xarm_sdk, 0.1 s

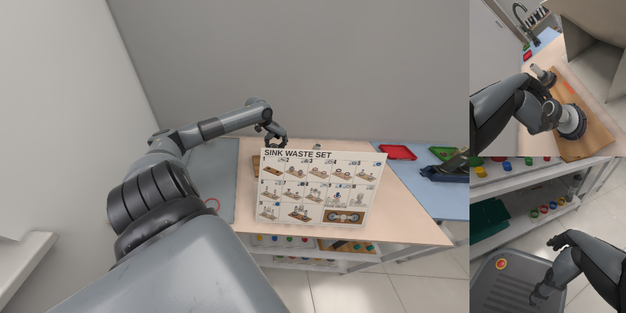R 190 -65 478, -37 37 -85, 90 -9 -43, 96, tips 17 -13 122, 29 106 123, 6 107 125, -18 107 121. L 570 399 966, 0 -1 -100, -82 58 0, 40, tips 16 -17 124, 26 -74 125, 6 -74 124, -14 -42 56. Base. Head 54 46. Camera 98 65 1465, 41 56 -72, 81 -59 0
right.set_servo_cartesian([190.3, -65.3, 478.0, -153.2, -17.6, 75.7])
right.set_gripper_position(850)
right.move_thumb(16.9, -12.7, 121.9)
right.move_index(29.1, 106.0, 123.5)
right.move_middle(5.6, 107.1, 124.6)
right.move_ring(-18.0, 106.9, 121.1)
left.set_servo_cartesian([569.7, 398.9, 966.3, -179.8, -0.3, -125.3])
left.set_gripper_position(357)
left.move_thumb(16.4, -17.3, 123.5)
left.move_index(26.0, -73.9, 124.8)
left.move_middle(5.6, -74.4, 124.4)
left.move_ring(-13.5, -42.4, 56.2)
base.move(0.0, 0.0, 0.0)
head.move(54.0, 45.8)

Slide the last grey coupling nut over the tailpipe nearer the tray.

right.set_servo_cartesian([190.1, -65.6, 478.1, -153.2, -17.6, 75.7])
right.move_thumb(16.8, -12.7, 121.9)
right.move_index(29.1, 105.9, 123.5)
right.move_middle(5.6, 107.0, 124.6)
right.move_ring(-18.0, 106.8, 121.1)
left.set_servo_cartesian([569.7, 398.9, 962.8, -179.8, -0.3, -125.3])
left.set_gripper_position(224)
left.move_thumb(21.4, -58.5, 109.5)
left.move_index(24.0, -51.3, 118.7)
left.move_middle(5.6, -52.4, 116.4)
left.move_ring(-13.4, -42.4, 56.2)
head.move(53.9, 45.8)
